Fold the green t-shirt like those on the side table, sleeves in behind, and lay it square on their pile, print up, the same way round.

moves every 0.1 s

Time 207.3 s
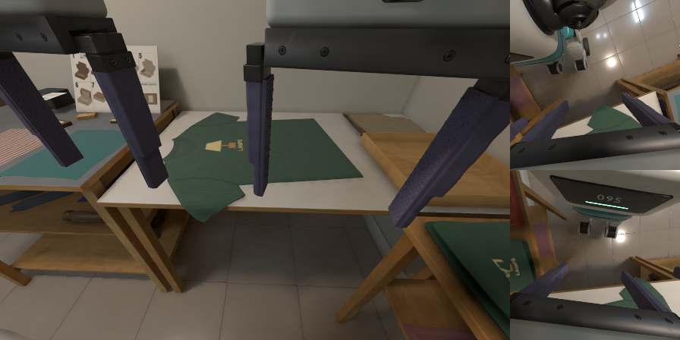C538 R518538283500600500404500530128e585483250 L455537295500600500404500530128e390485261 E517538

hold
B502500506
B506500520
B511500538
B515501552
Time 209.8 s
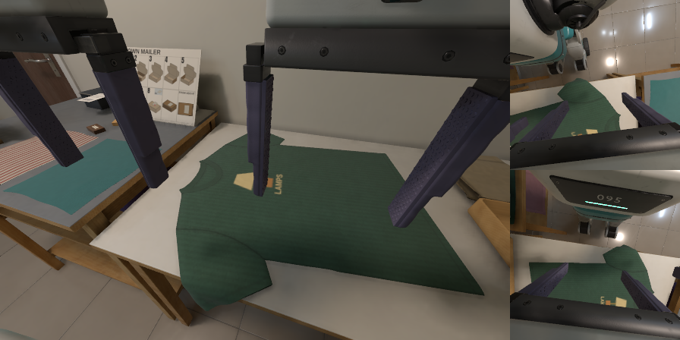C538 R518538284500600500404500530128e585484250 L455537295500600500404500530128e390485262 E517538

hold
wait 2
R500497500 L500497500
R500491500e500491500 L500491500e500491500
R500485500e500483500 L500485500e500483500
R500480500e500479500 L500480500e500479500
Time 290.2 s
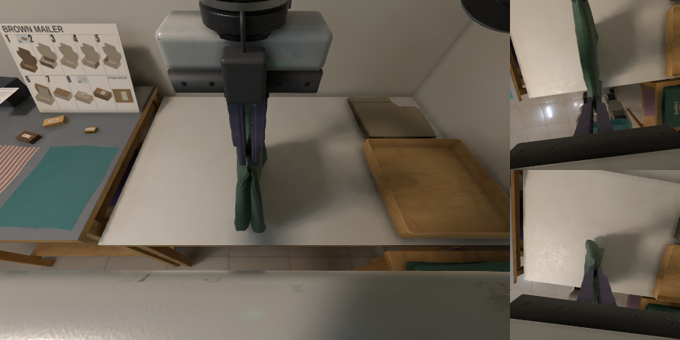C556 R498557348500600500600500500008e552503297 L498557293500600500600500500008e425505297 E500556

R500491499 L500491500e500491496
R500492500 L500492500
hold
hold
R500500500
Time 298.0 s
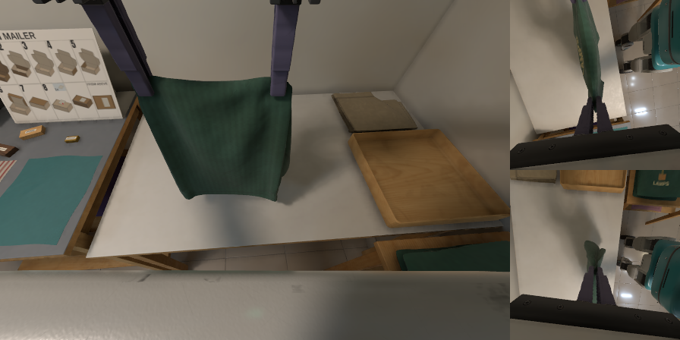C556 R510547321501600500499500400008e574485286 L455547321500600500499500400008e394500279 E500556

B502500459
R501500500 B501500453
B501500447
B502500442
B502500438
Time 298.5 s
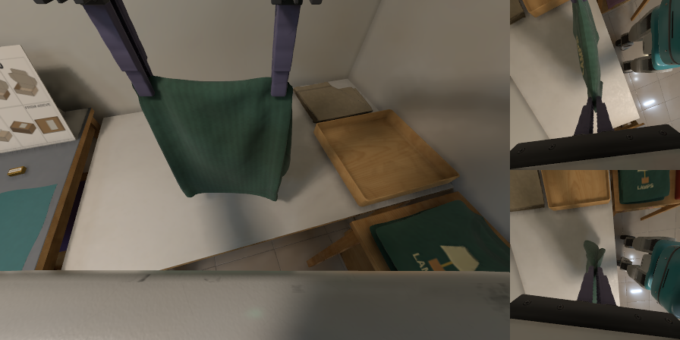C556 R510547321500600500499500400008e574485287 L455547321500600500499500400008e394500278 E500556

L501500501 B502500434
B503500430
B503500426
B503499424
R501500500 B502499421
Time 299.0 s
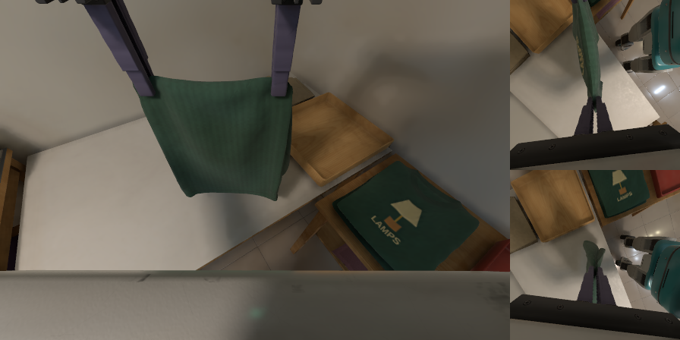C556 R510547321500600500499500400008e574485287 L455547321500600499499499400008e393500278 E500556

B502500419
B503500418
B503500417
B503500417
B503500417
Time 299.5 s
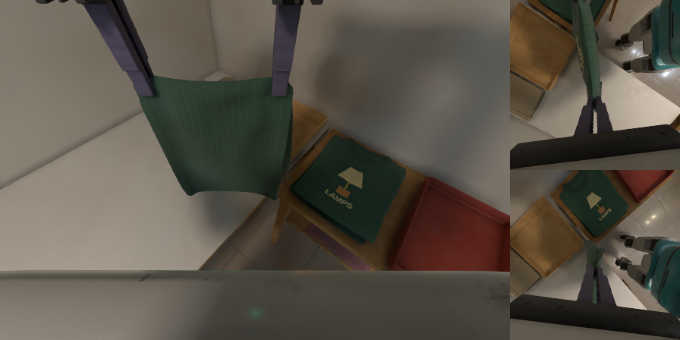C556 R510547321500600500499500400008e574485287 L455547321500600499499499400008e393500278 E500556

B503500418
B502500419
B502500421
B503499423
B503499426
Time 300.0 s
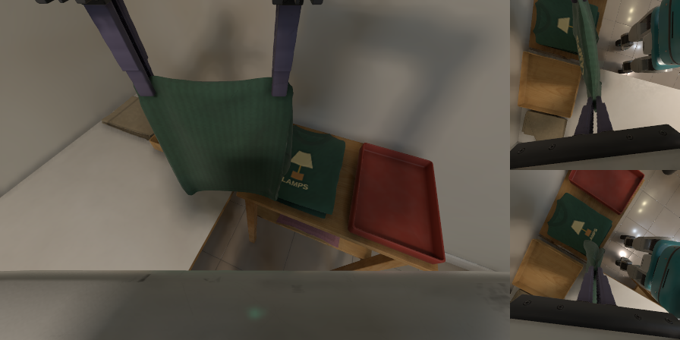C556 R510547321500600500499500400008e576485285 L455547321500600499499499400008e395500281 E500556

B502500429
B502500433
R499499499 B502500437
B502500442
B502500447
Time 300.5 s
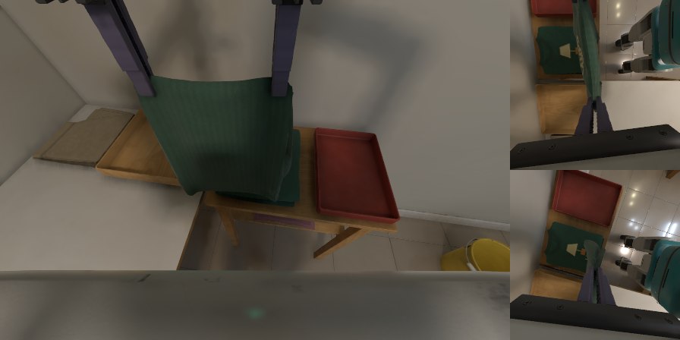C556 R510547321500600500499500400008e574485286 L455547321500600499499499400007e394500279 E500556

B502500452
L499499499 B501500458
B501500464
B501500469
R499500500 B501500475
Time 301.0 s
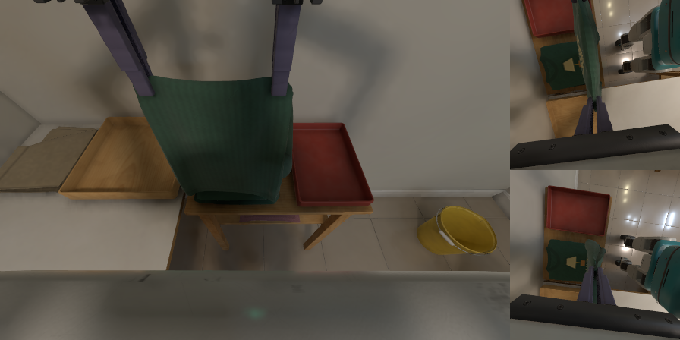C556 R510547321500600500499500400008e576485285 L455547321500600500499500400007e395500281 E500556

B501500482
R499499500 L499500500 B501500489
hold
B508500500
B523500501
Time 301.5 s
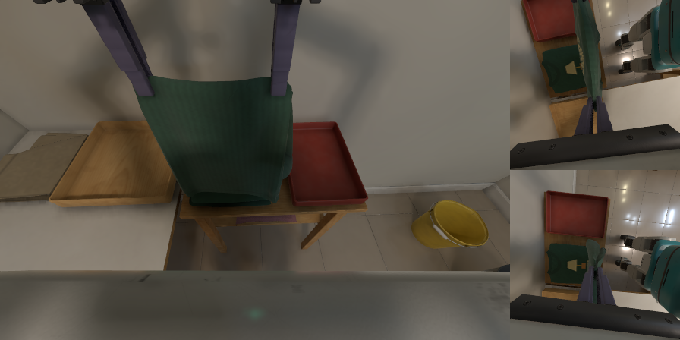C556 R510546321501600501499501400008e575485285 L455547321500600500499500400007e395500281 E500556

L500501502 B535500500
B536500500
B526500500
B511500500
hold
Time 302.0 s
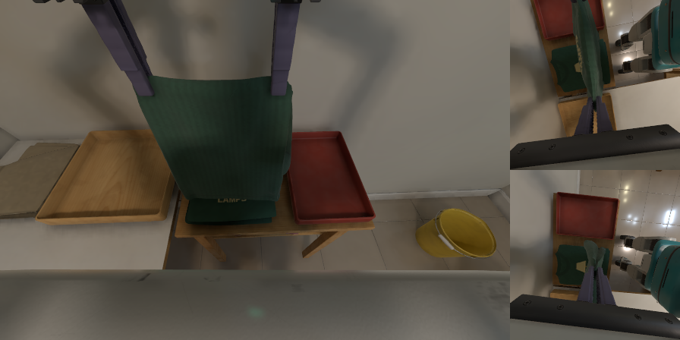C556 R510547321501600500499500400008e575485285 L455547321500600499499499400007e395500281 E500556

hold
hold
hold
hold
hold
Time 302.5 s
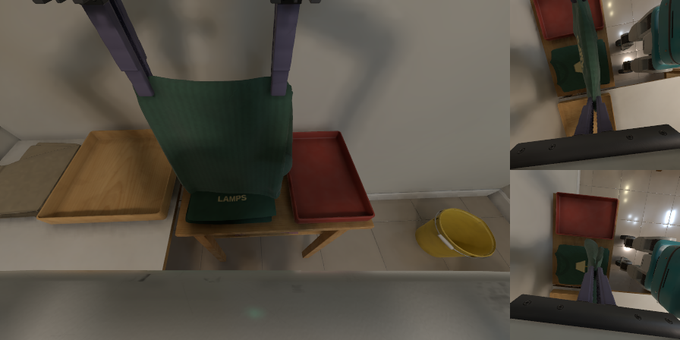C556 R510547321501600500499500400008e575485285 L455547321500600500499500400007e395500281 E500556

hold
hold
hold
hold
hold
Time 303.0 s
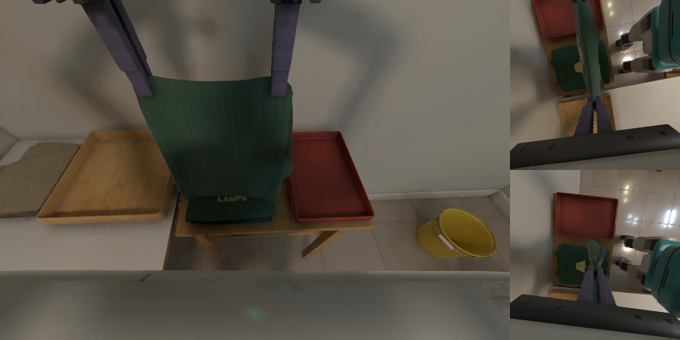C556 R510547321501600500499500400008e575485285 L455547321500600500499500400007e395500281 E500556

hold
hold
hold
hold
hold
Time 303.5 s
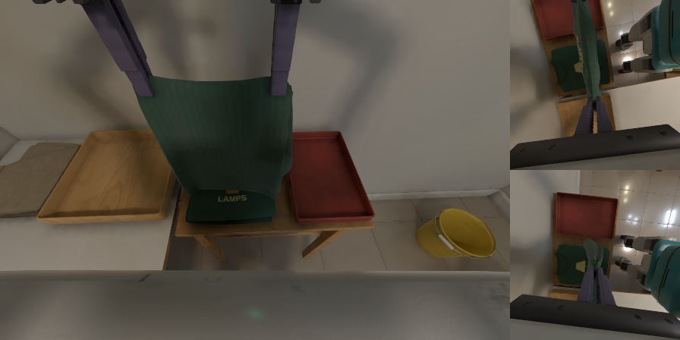C556 R510547321501600500499500400008e575485285 L455547321500600500499500400007e395500281 E500556

hold
hold
hold
hold
hold
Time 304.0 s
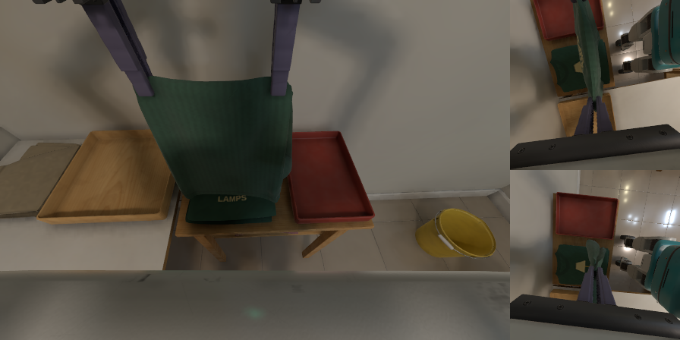C556 R510547321501600500499500400008e575485285 L455547321500600500499500400007e395500281 E500556

hold
hold
hold
hold
hold
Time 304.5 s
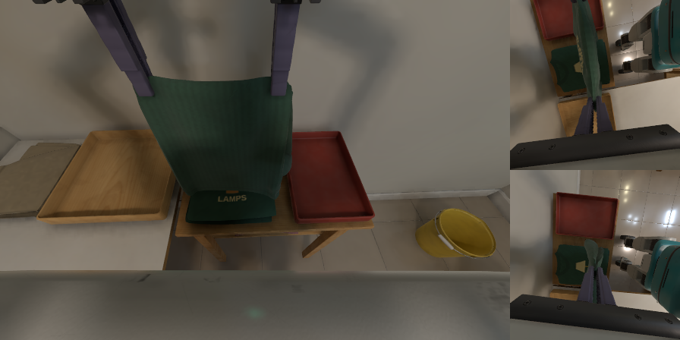C556 R510547321501600500499500400008e575485285 L455547321500600500499500400007e395500281 E500556

hold
hold
hold
hold
hold
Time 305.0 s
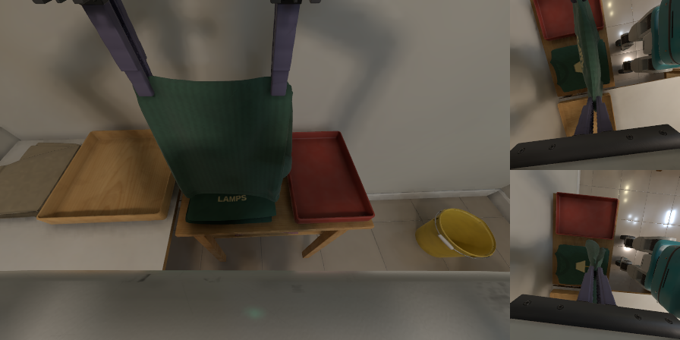C556 R510547321501600500499500400008e575485285 L455547321500600500499500400007e395500281 E500556

hold
hold
hold
hold
hold
R500500501 L500500501
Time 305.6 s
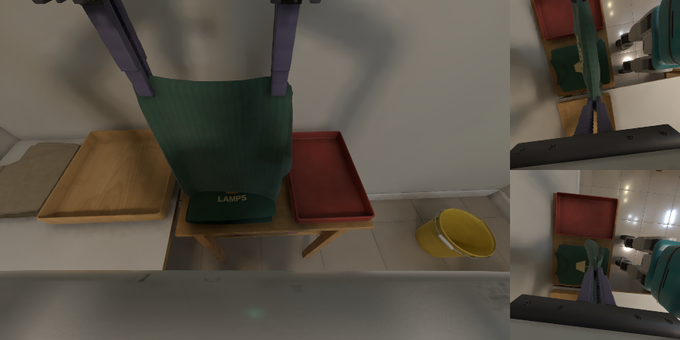C556 R510547321501600500499500400008e575485285 L455547321500600500499500400007e395500281 E500556

R500500502 L500500502
R500500504501500500500 L499500503501500500500
R499500506 L499500505
R498500508502500500500 L499500507502500500500
R499500509502499500500 L499500509502499500500
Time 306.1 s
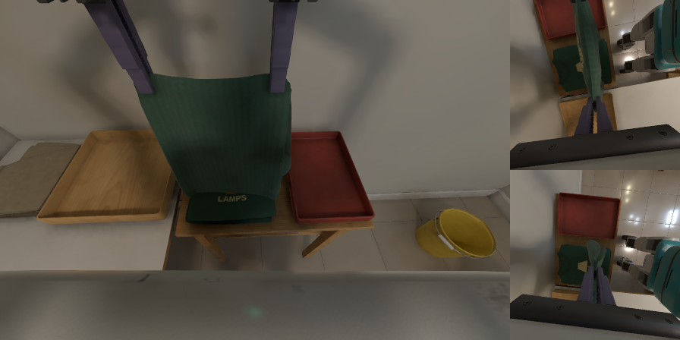C556 R509547324501600502499502400008e574485286 L455547323500600501500501400007e395500281 E500556

R499500511502499500500 L499500510502499500500
R499500513503500500500 L499500511503500500500
R498500515503500500500 L498500513503500500500
R498499515503499500500 L498499514503499500500
R498500516503499500500 L498500515504499500500
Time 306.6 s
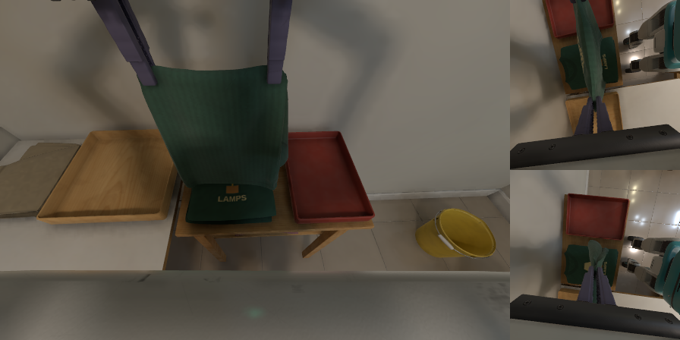C556 R508547331501600507501507400008e572486287 L454547330500600506501506400007e396501282 E500556

R499500518504499501500 L498500515504499500500
R498499519504499501500 L498499516504499500500
R498499519504499500500 L498499518504499501500
R498500520504499500500 L498500518504499501500
R498500520505499500500 L498500518505500500500
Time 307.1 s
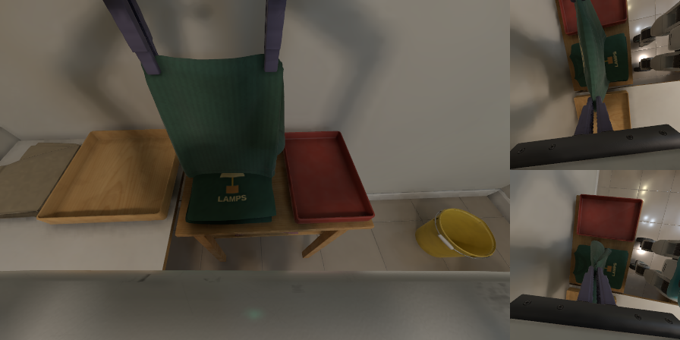C556 R507547341500599513503513401008e569488289 L453547339499599513503513401007e398501284 E500556

R498500520505499500500 L498499519505500500500
R498500521505499500500 L498499519505499500500
R498500521505499501500 L498500520505499500500
R498500521505499501500 L498500520505499500500
R498499521504499500500 L498500520505499500500
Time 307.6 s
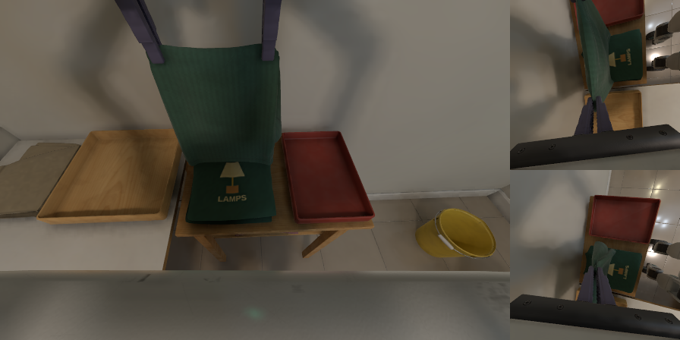C556 R506547353499598522505522403008e565490291 L452547350499598522504522403007e400502285 E500556

R498500521504499500500 L498499520505499500500e505498502
R498501521505500500500 L498500520505499500500e505498502
R499501520505500500500 L499500519505500500500
R499501519505500500500 L499502518504500500500
R499502519505500501500 L499502519504500500500
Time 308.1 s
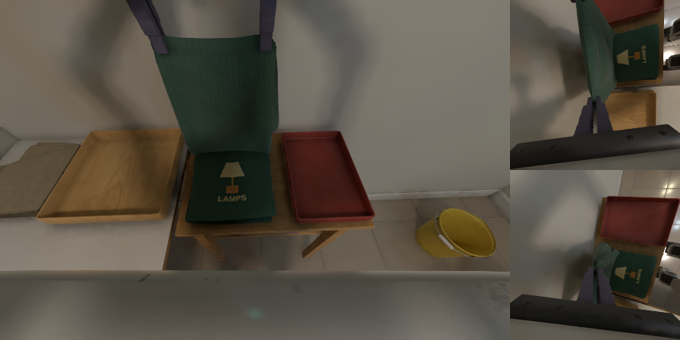C556 R506547364499596529506530405008e560493293 L451547361499596529506530405007e402502287 E500556

R499503519505500501500 L499503518505500501500
R499504518504500500500 L499504517505500501500
R498504516504500500500 L499504516504500500500
R498504516504500500500 L499504516504500500500
R499503515504500500500 L499504515504500500500
